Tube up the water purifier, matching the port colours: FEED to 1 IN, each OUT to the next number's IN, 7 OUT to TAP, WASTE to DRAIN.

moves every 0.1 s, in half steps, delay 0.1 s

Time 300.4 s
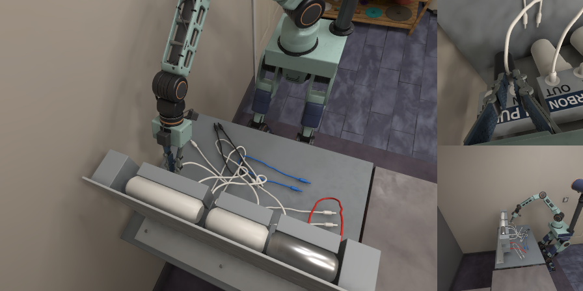C561 R441683331480589459590500456013e494581428

hold
hold
hold
hold
hold
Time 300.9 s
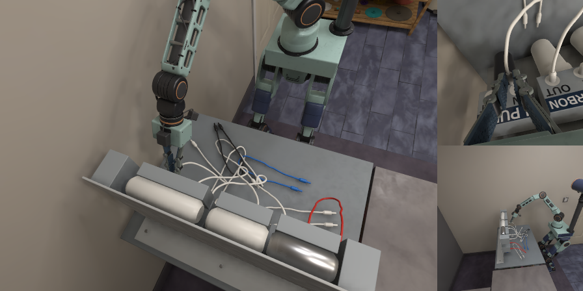C561 R441683331480589459590500456013e494581428

R496500490
R493500481498500500500
R493502479
R494502485
R494500489
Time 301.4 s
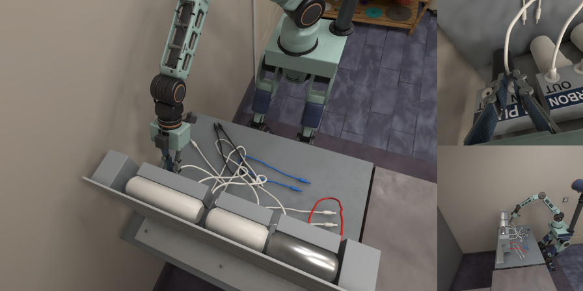C561 R440683328480589458590500456013e493582426

R494498489498498502500
hold
R497500492
hold
hold
R494498487
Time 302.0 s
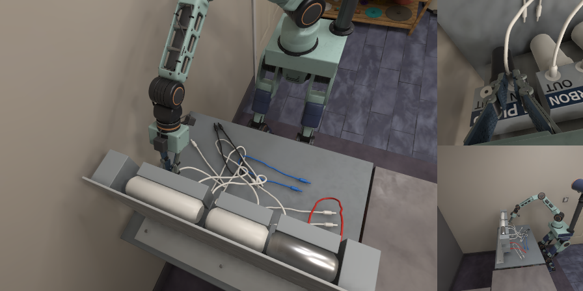C561 R439683326480589458590500457013e492584425

R491498479
R487498472
R487498470
R484500462
R481500458494502503500
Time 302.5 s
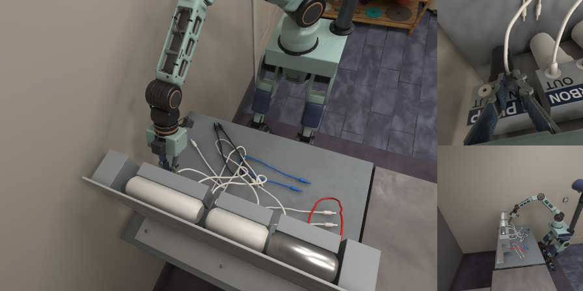C561 R438683325481590460590500457013e491586422

R482498462
R484498464
R488498476
R494498487
R497498496
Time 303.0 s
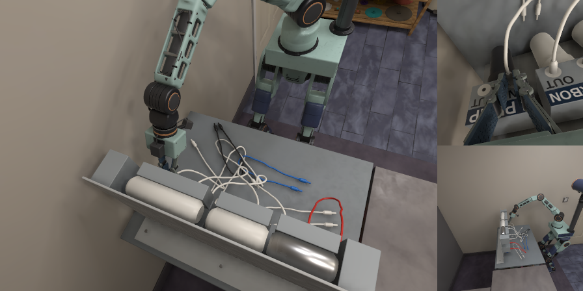C561 R438683324481590461590500457013e491587421

R500498502
R500498498
R497498494
hold
hold
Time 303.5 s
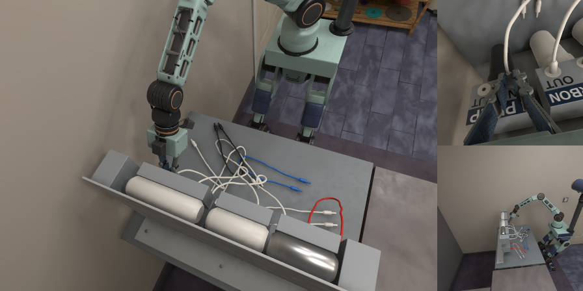C561 R438683324480589459590500457013e492585422

R497498494498500500513
hold
hold
hold
hold
hold
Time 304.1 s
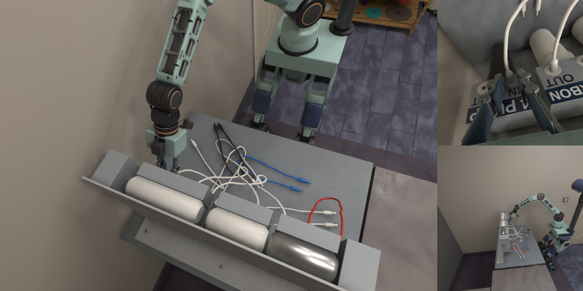C561 R437682323480588458590500457026e492585422

R506480515
R513464532500502498500
R515474554503518493500
R514500565506534485500
R514518561507544483500
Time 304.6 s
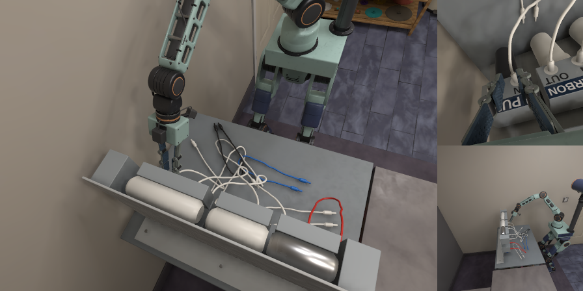C561 R440678332479590461586497448026e496579427

R511524555507548483500
R509526547507550483500e519492489
R507528545508552485500e516496485
R507528543508552487500
R506526540508550489500
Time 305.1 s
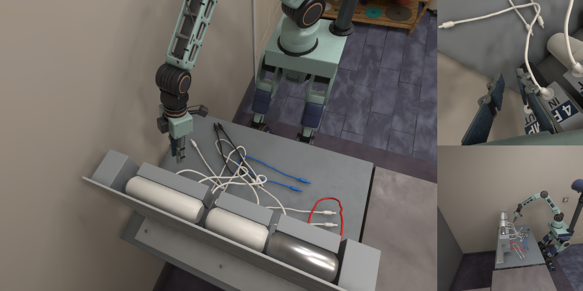C561 R443685346479595476552491415026e502575425

R506526540509552491500
R506528540509554493500
R508528537509552495500
R506528536510552496500
R506528538510554498500
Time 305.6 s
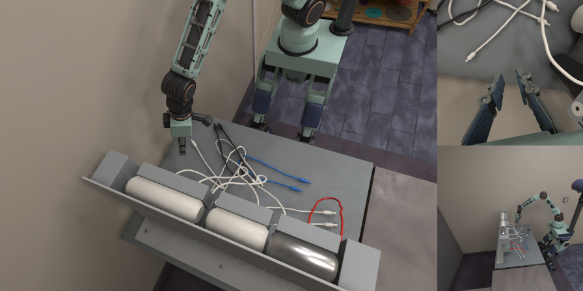C561 R444691356478597492509494401026e506575418

R506528536508552501500
R506530538509554503500
R504532536509554503500
R504534536507554505500e501518469
R504538536507552509500e501520469
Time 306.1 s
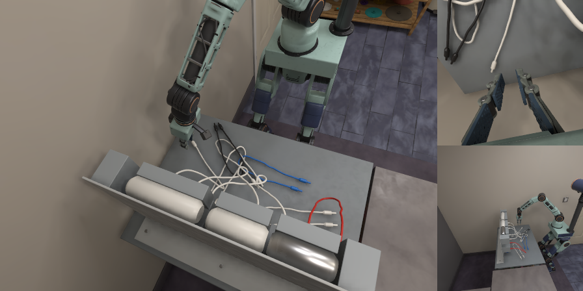C561 R446700367479597513454502411026e509579409

R504540538507550509500e505526465
R504544536507550509500e504530461
R501548530506546511500e500534462
R500552524505536509500
R497550517503520506500
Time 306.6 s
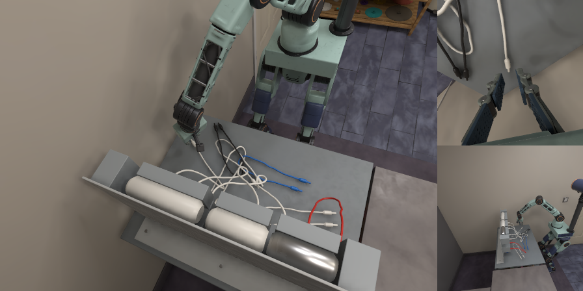C561 R446712376480594529420501440026e510586399

R496544511
R499526506
hold
hold
R500500500
R500504500
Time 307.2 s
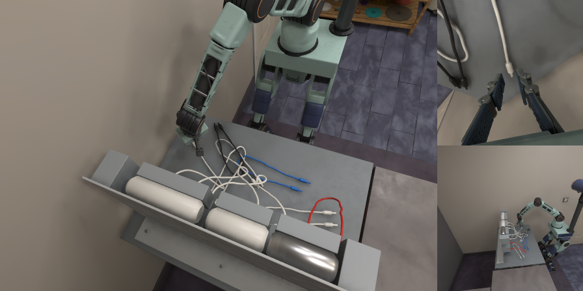C561 R446720378480593530416500445026e508592395

R499528504502504502500
R495550507505506503500
R495550507502504502500
R497534505
R499520504
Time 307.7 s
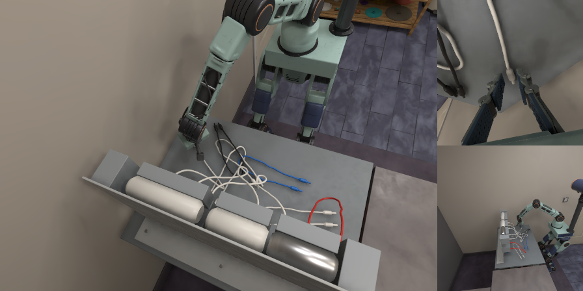C561 R445727379480592533415500447026e506598392

R498514502
hold
R500506500500500500490
R500506500500500500490
R500506500500500500490
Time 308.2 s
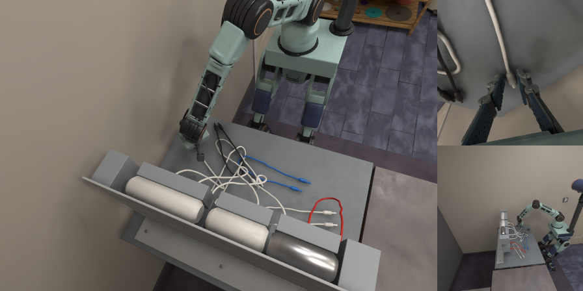C561 R445731380480592532415500448026e506599391

R498506500500500500490
R498504500500500500492
R500504500500500500493
R500504500500500500493
R500504500500500500493
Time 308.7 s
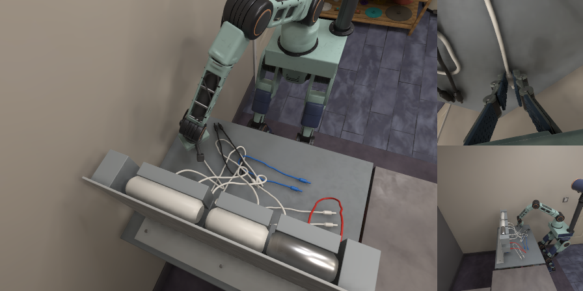C561 R445731380480592533415500448013e506600391

hold
hold
R503476495
R508446489500498500500
R520422475499488496500
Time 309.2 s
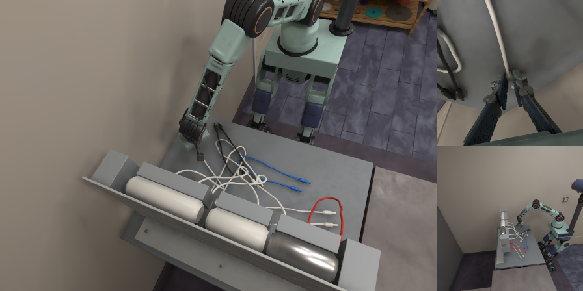C561 R445727379480592532415500448013e506598391

R531414463499476492500
R536422458498464488500e520442539
R538436456496454486500
R536450458496450484500
R536456458494448487500
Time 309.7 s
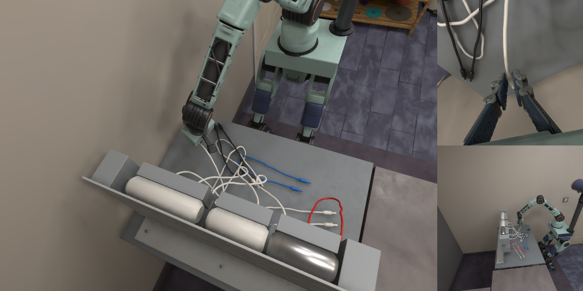C561 R454707369479595523436505424013e513583400

R534460458494446489500
R536462458493446491500
R536464458493444491500
R536466460493444493500
R536468460493444495500
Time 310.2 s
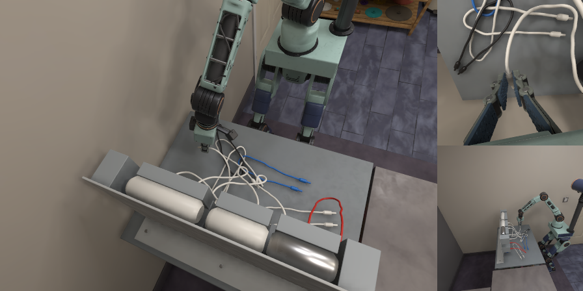C561 R464696357480598507483503401013e516574409

R536468458491444497500
R534468458492444499500
R536468458492444501500
R538468458492444503500
R538470458493444505500e500488524
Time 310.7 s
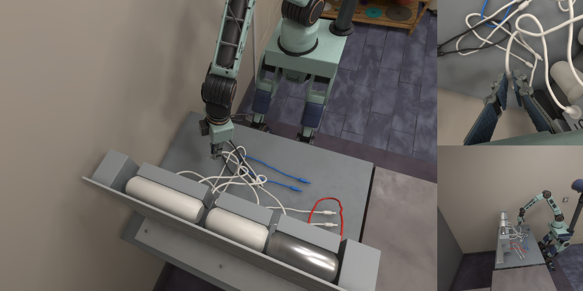C561 R474688346482598490536497407013e519569417

R540470455493444507500
R541470453491446507500
R543470449491448509500
R544470445492448511500
R542474435494450513500
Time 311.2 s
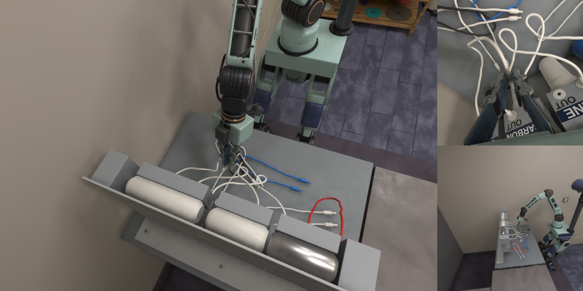C561 R484680334483595475575495434013e520566422

R541482425494454511500
R527504417495474507500
R509522416496492503500
R494532434
R487530457
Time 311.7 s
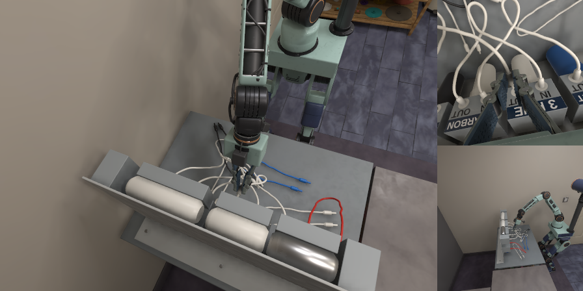C561 R492679311485593466592500460013e518571413

R491516481
hold
R500500502
hold
hold
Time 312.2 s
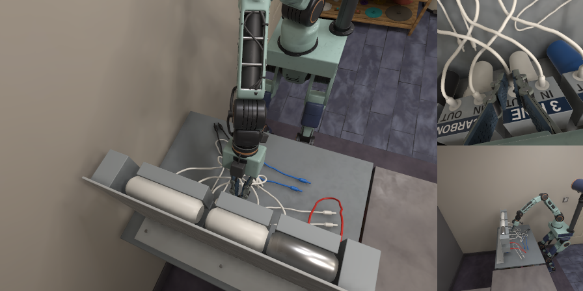C561 R491682308485593465592500460013e516575408

hold
hold
R495500491
R491502483
R491502483
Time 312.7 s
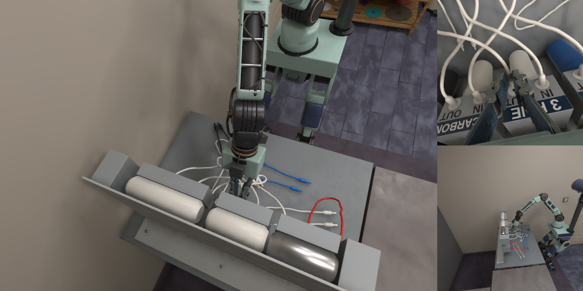C561 R490682307485593465592500460013e516576407

R494500487
R494498487
R494500487
hold
hold
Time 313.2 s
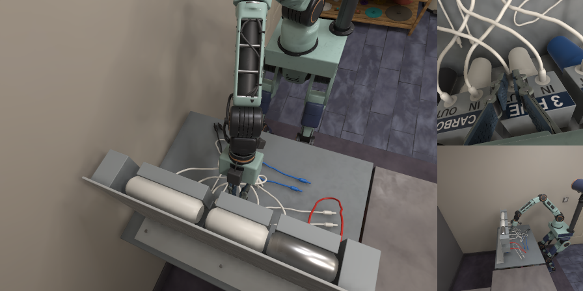C561 R489683304485593466592500460013e514579404

R494500487
R491500479e489514492
R488500474
R485500472
R482500462
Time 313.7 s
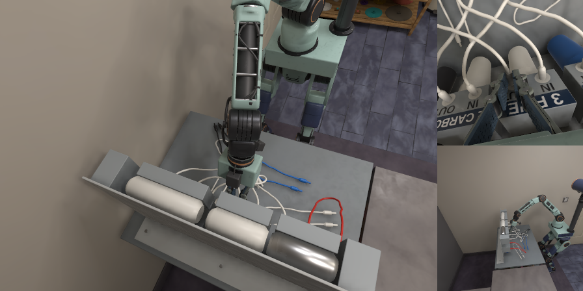C561 R488683302486594468592500460013e513581403

R481502456
R484500462
R485500466
R488500476
R494500487
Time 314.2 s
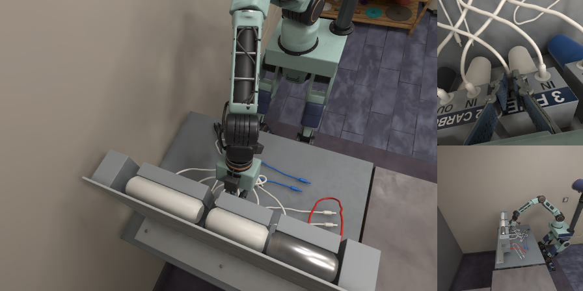C561 R488683301486594470591500460013e512584401

R497500496
R500500502
R500500500
R499500496500500500513
hold
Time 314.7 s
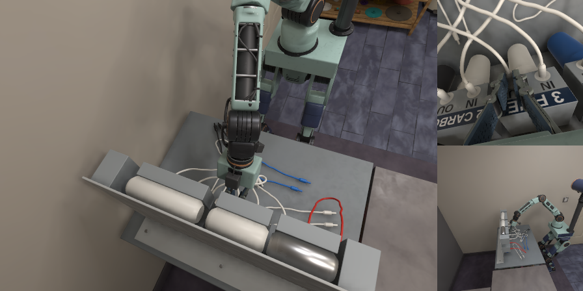C561 R488683301485593466592500460013e513581403

R499500496
hold
hold
hold
R500476516
R502458536500498500500
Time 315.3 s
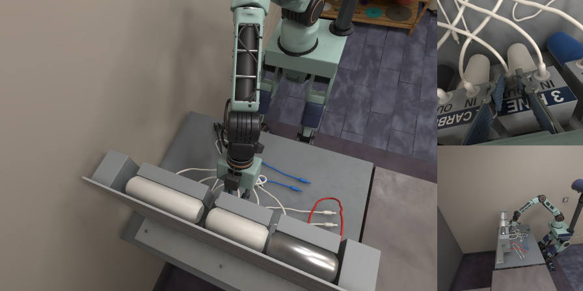C561 R488683300485593466592500460026e513581403

R493470572504492501500
R481500600510484502500
R473524610514478502500
R471538612518474501487
R472546606520472499500
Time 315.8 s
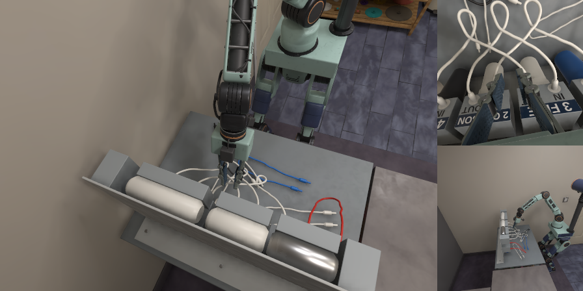C561 R484679321487595470595504470026e513572417

R470548604520470499500e464504540
R468548604520468499500e461508538
R468550606522468499500e465510536
R470550604520468497500
R469552600518470497500
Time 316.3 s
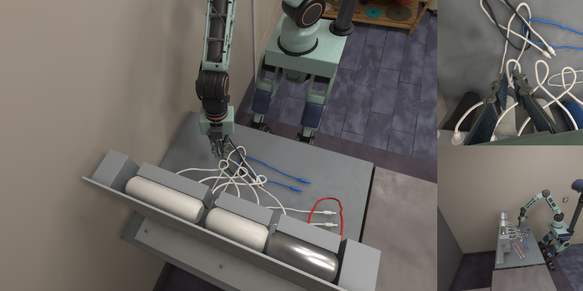C561 R477691347493598483600506496013e504572428

R469558600518472497500
R474566593516474496500
R477574574512480496500
R484576553508486499500
R492568528504492499500
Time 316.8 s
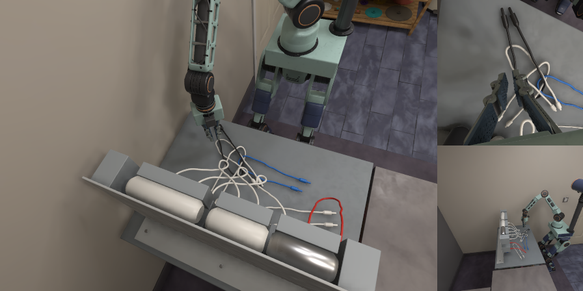C561 R469707374499600497597501524013e494578435

R499550508502498500500
R500526500
hold
hold
R500500500
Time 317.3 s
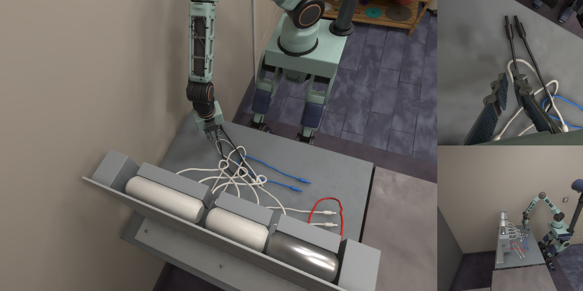C561 R467720379500600500596500528013e489584432

hold
R493510497
R483530495
R481542495e474534490
R490540498
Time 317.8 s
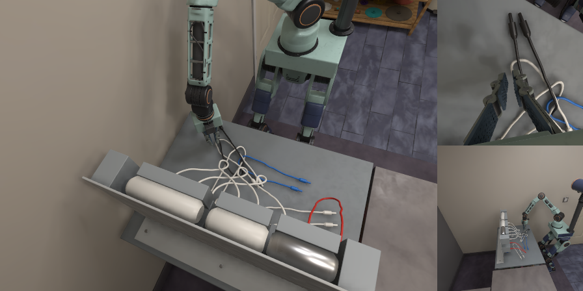C561 R465725378500600500596500529013e488586431

R498528500
R502514500
R504504501
R511502504
R513502504
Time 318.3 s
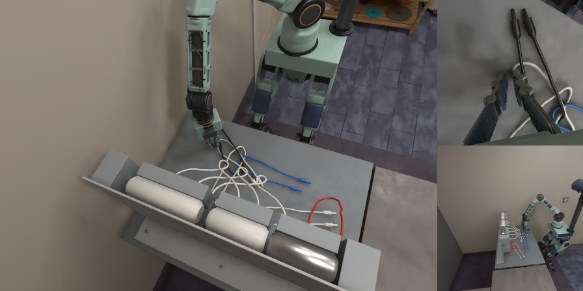C561 R465730378500600500596500528013e485591429

R506504501
R502508500
R500512500
R498510500
hold
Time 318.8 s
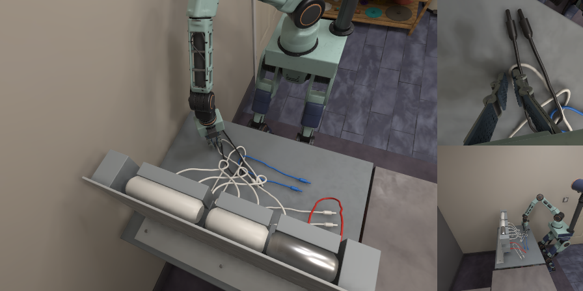C561 R467731379500600500596500528013e485591428

R498506500500500500494
hold
hold
hold
hold
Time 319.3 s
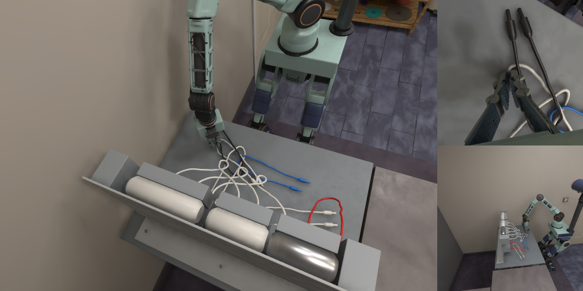C561 R467731379500600500596500528006e485591428

R500506500500500500497
hold
hold
R498506500500500500508
hold
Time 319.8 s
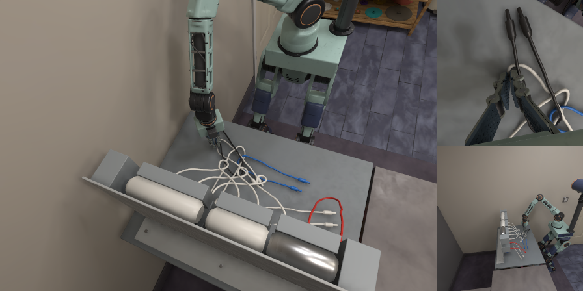C561 R467731379500600500596500528005e485591427

R483500497
R458494492
R429482487
R406470482498500500500
R404454483
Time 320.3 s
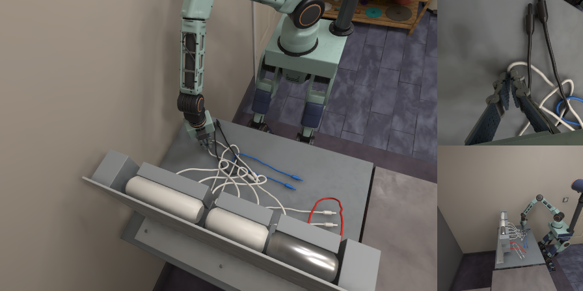C561 R455729377500600501596500528005e482593429

R415434485
R434414490
R455400495e509476521
R476390500
R490388504
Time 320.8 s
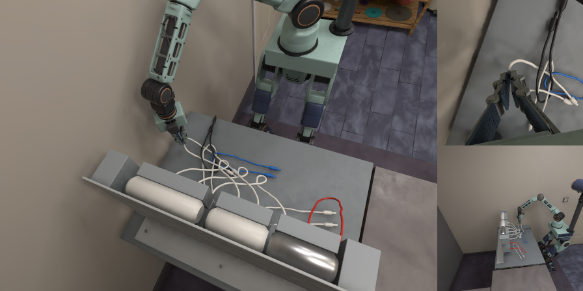C561 R437707374500600500596500528005e481593435

R501388506
R505388505
R505390505
R505388505
R505392505e526474512
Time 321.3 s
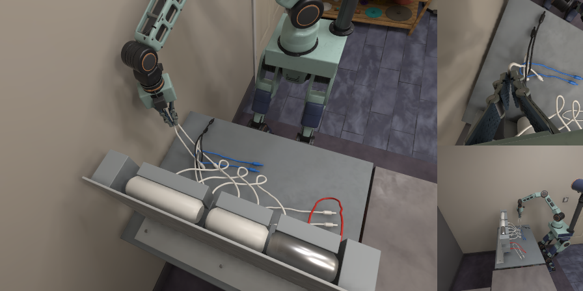C561 R437676375499600500596501528005e490580440

R505404505
R503422506
R503442504
R495470491500506500500
R484494472500518500500
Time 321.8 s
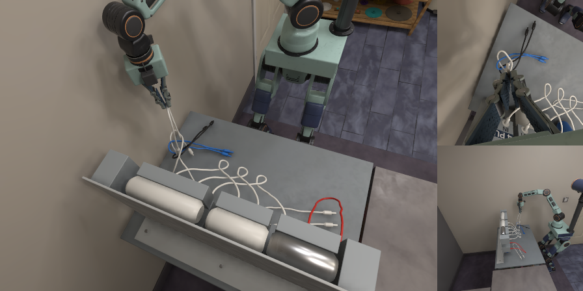C561 R438655377500600500596500528005e497575442

R473512456502532498500
R463518445500544500500
R463520443500550502500
R466524449500554502500
R480532475498554502500
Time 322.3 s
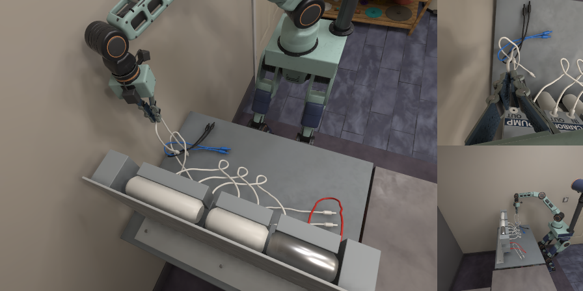C561 R430657364500600501600500491005e490584429

R504538512498554500500
R520536539498554500500
R525538547500554500500e518462540
R525544547500554500500e518468536
R525546545500552500500
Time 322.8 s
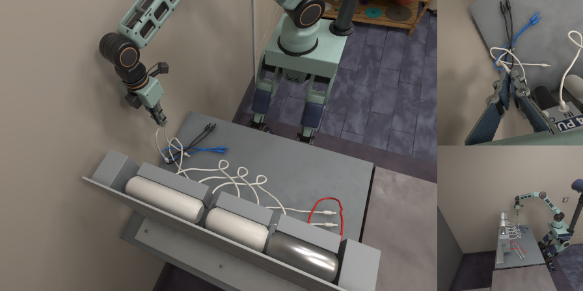C561 R432668369500600500582500443005e492582430

R528556548500544500500
R531568554500534500500
R531582556500522498500
R531590556
R528594552
